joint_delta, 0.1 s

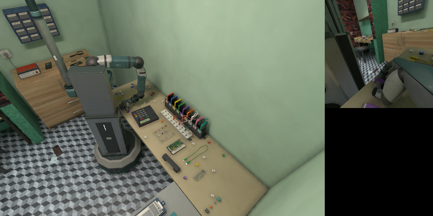R joints 78 91 96 51 -118, 51 -140 5, -63 41 -66, 55 84 0, 1, tips 17 36 105, 19 59 107, 7 45 63. Torso joints 806. Base. Camera -1115 -422 1249, 68 -7 -73, -8 -100 1

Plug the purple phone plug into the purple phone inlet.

R501489511501501499t502514492i502485490m500499501 B500500500
